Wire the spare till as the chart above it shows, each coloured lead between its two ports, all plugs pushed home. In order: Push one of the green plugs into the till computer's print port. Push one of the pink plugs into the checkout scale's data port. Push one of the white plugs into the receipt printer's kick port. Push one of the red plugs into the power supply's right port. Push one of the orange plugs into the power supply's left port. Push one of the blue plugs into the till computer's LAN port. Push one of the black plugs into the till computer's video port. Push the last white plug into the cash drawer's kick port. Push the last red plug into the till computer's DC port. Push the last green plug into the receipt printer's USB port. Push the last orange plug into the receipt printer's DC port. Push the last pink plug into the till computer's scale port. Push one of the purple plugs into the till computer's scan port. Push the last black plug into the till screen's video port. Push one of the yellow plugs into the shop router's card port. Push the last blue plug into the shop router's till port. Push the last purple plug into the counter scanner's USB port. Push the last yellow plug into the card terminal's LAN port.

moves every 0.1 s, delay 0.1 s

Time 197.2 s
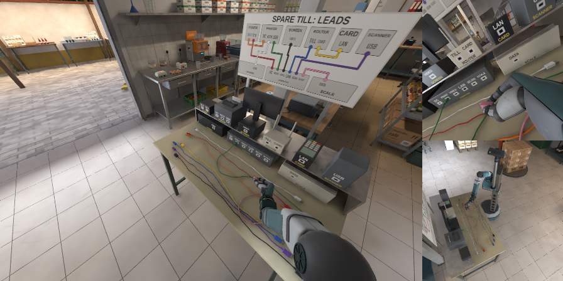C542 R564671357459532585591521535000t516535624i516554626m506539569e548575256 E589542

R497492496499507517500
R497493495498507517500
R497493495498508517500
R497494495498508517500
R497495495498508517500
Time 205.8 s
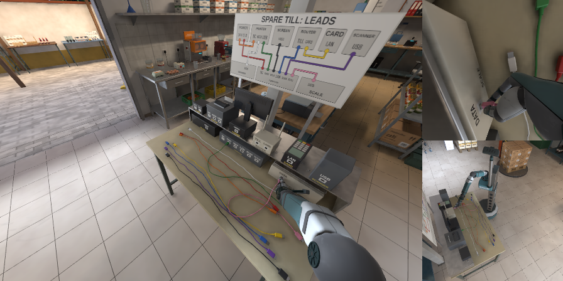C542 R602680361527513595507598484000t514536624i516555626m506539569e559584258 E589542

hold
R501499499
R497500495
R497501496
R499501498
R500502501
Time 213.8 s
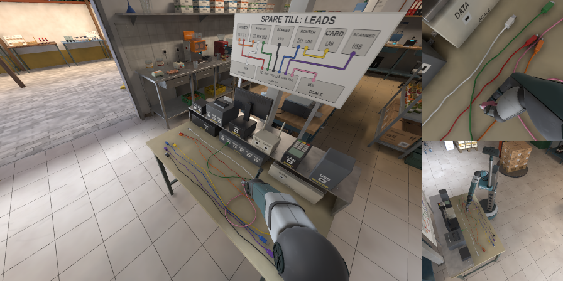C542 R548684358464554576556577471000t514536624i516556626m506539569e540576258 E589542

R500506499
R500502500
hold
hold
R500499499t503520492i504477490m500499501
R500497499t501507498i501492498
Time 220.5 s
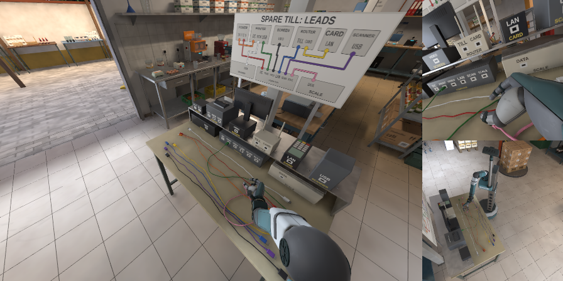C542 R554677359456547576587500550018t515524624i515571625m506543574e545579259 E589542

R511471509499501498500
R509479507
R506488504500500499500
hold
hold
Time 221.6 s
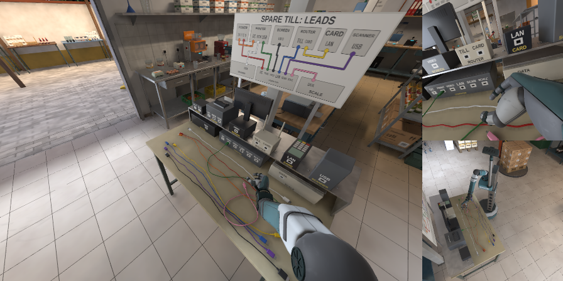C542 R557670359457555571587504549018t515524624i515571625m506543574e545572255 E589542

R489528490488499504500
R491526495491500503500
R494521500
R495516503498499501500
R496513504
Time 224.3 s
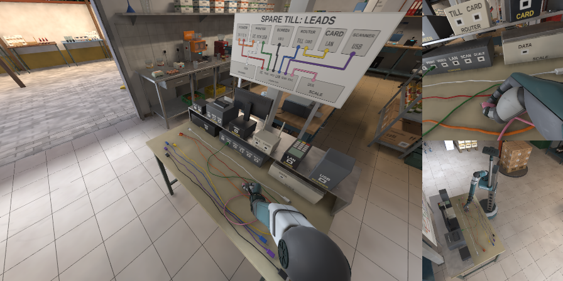C542 R551687357452563561586518549000t515534623i517555625m506543572e543579259 E589542

Rm500500497
hold
Rm500500497
R500499500498501502500
R499499501494503506500m500500497
R498498502492505508500
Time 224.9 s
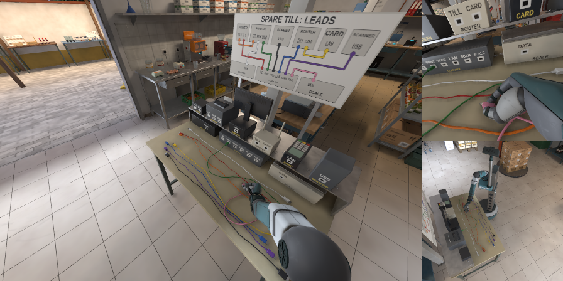C542 R551687357452564560586519548000t515534623i517555625m506544567e543579259 E589542

R498499502491506509500m500500497
R498499501490507509500
R498499501491508510500
R498499501491510510500m500501499
R498500501492511511500
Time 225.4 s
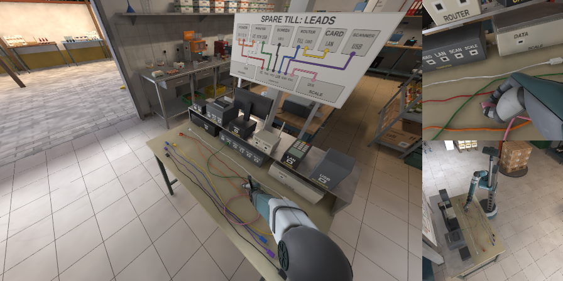C542 R549687358448565556586540533000t515534623i517555625m506544563e542577258 E589542

R497500501493512511500
R497500500493514511500
R498500500495513510500
R498500500497511508500
R498500500498510507500
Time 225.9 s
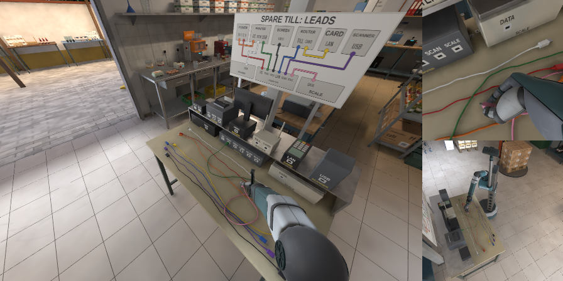C542 R548687359449561560580559507001t515534623i517555625m506545563e541578259 E589542

R498500499498509506500
R498501499498509506500
R498501500498510506500
R498500500499510506500
R498500500500510506500
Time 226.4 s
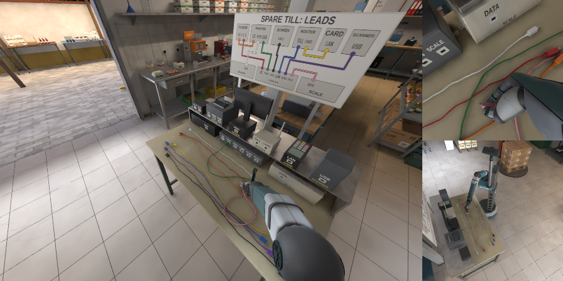C542 R547687359453558567572569491001t515534623i517555625m506545563e540578259 E589542

R499500499500508505500
hold
R500499500500501501500
hold
hold
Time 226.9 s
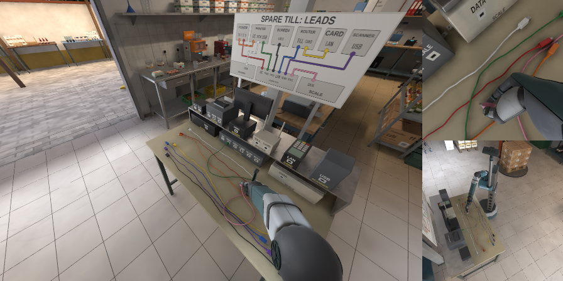C542 R547687359458555572566573483001t515534623i517555625m506545563e540578259 E589542

R500500500t502510498
Rt501505499i500495498
R501501499t500500499i500500501
R503501499500500500500t500498500i500502500
R504500499t500496500i500504500
R504499500t500490500i499513499m500500502
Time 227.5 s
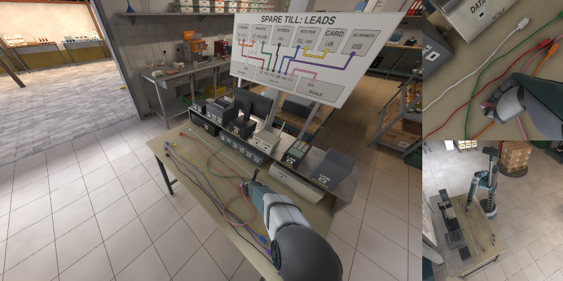C542 R547687359458555572566573483003t515533623i517556626m506545563e540578259 E589542

R503498500t501488501i499516500m500497504
R503499499500500500500t500492501i498517500m500499507
R504500499t500499501i498516501m500500504
R504501499499500500500i498515501m500500506
R503501499t500502500i498515502m500500502
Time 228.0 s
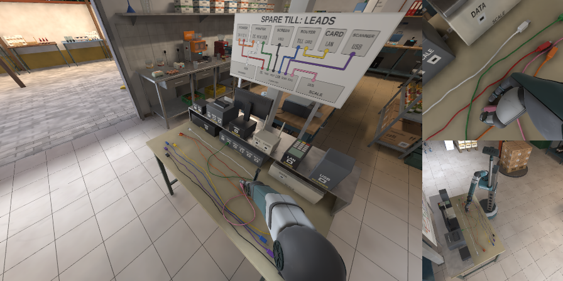C542 R549686359458555572566573483017t515522624i516565623m506543568e541578259 E589542

R502501499i498514502m500500502
R501501499i498514502m500500502
R502499499i498514502
R502495499m500500502
R502489499501499499500m500501502
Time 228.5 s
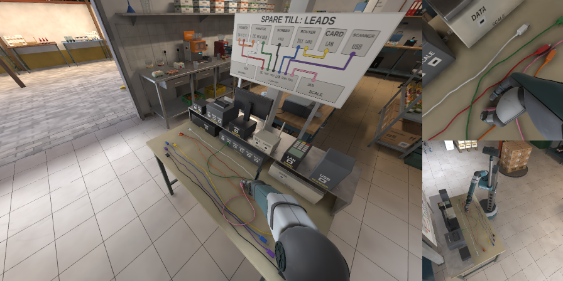C542 R550684359458556572567572483018t515524624i515571625m506543572e541577259 E589542

R502484500502498498500i498507500
R502482501504495496500i500498500
R503483502507492493500i501491500
R504486503509490491500i502490500
R504489503510489490500i501492500
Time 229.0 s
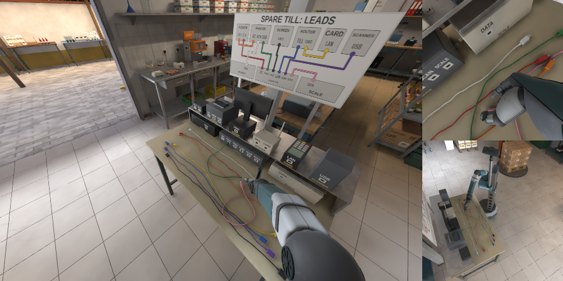C542 R552677359456554572572569492022t515524624i514578626m506544574e542572255 E589542

R504491503510489489500i500496499
R504493503510490489500
R503493503510491489500
R503493503510491488500
R503493503509491488500
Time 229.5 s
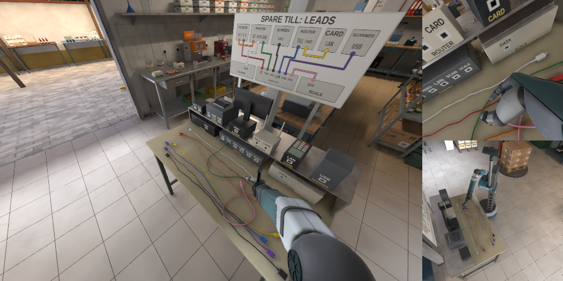C542 R553672361452550572583553518018t515524625i515570625m506544574e543570254 E589542

R503493503509492488500
R503493503509492487500
R503493503509492487500
R503493503509493487500
R503494502509493486500
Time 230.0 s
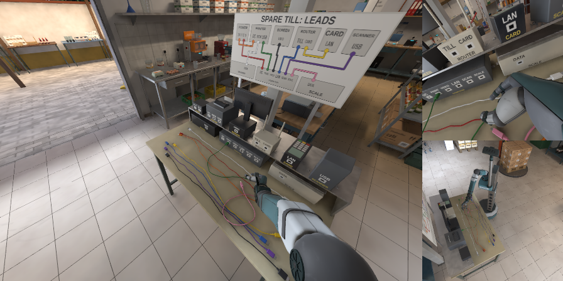C542 R555668362453549573588527538018t515524625i515570625m506544574e544571254 E589542

R503494502509494486500
R503493503510495486500
R502494502508496489500
hold
hold
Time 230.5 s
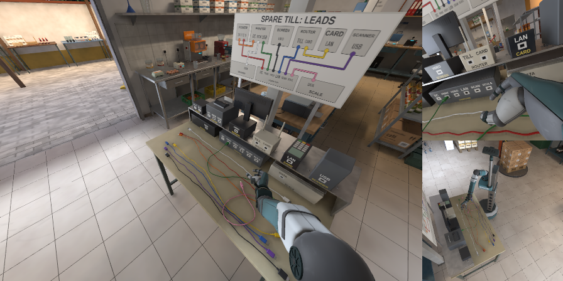C542 R557665364457549576587499550018t515524625i515570625m506544574e544572255 E589542

R500500500500500500500
hold
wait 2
R494510497500499500500
R487520495499498501500
R483528493499498501500
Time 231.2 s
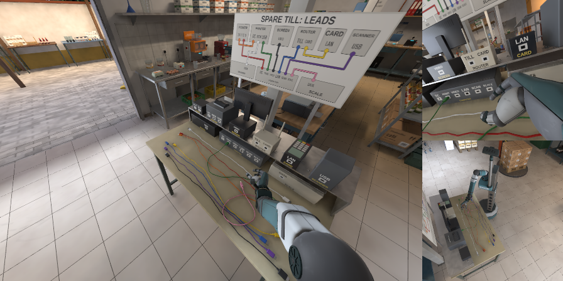C542 R556666364457549576586497550018t515524625i515570625m506544574e544573256 E589542

R482530492499498501500
R485529493499498501500
R489525496
R494521498
R497517499499500500500
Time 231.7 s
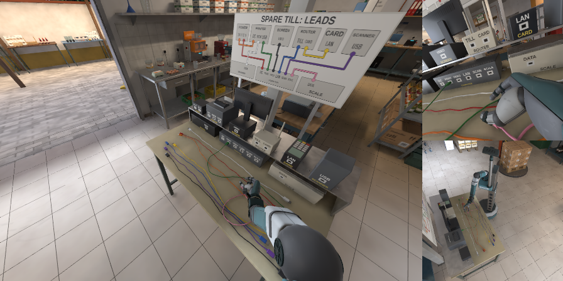C542 R548681360454550573585500553018t515524625i515570625m506544574e542582261 E589542

R499513499
R500509500500500500500
R503505500
R506502500500501500500
R508500500
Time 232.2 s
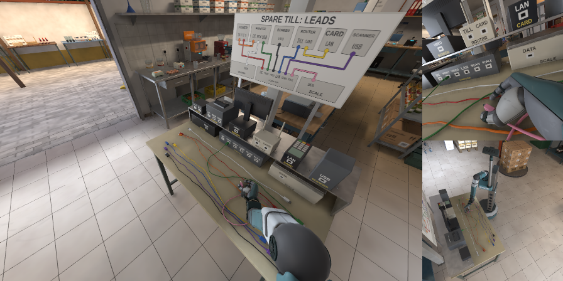C542 R548687360454550573584500554018t515524625i515570625m506544574e542586263 E589542

R508500500500501500500
R507500501500501500500
R505500501
R503499500
R501499498
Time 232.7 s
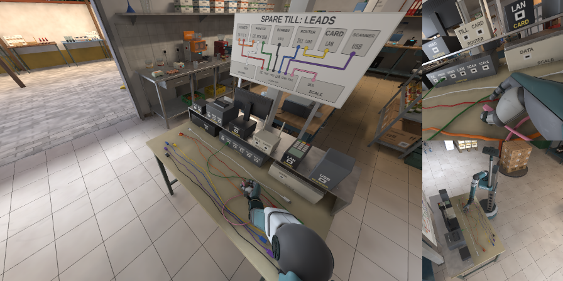C542 R551687361455550574585500552018t515524625i515570625m506544574e544587263 E589542

R497498491
R494498484
R493498487
R492499494500499500500
R493499498500499500500
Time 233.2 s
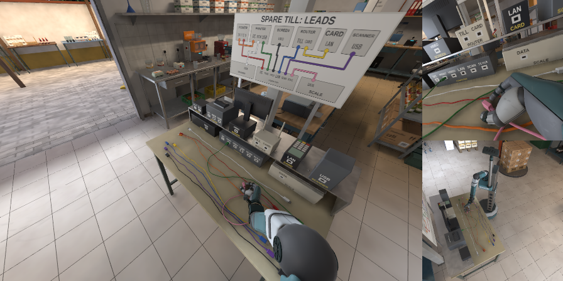C542 R550687356455550574585500552018t515524625i515570625m506544574e543584262 E589542

R494497499500499500500
R495496499
R495496499500499500500
R495497499
R495498499500499500500
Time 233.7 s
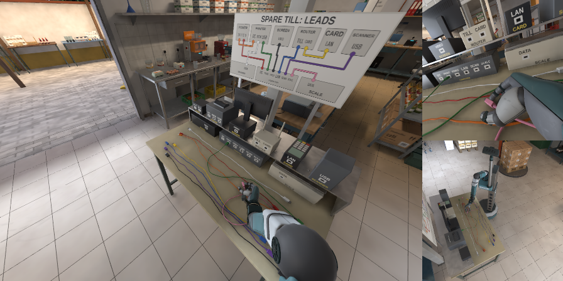C542 R547685355453550573584500554018t515524625i515570625m506544574e542583261 E589542

R494498499
R494499499500499500500
R495499499
R496498499
R498494500
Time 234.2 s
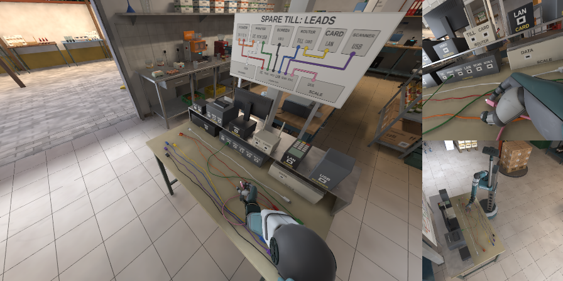C542 R544685355452550572583500555018t515524625i515570625m506544574e541582261 E589542

R500489500
R502483502
R505480504
R511477508501501499500
R516476512501502499500
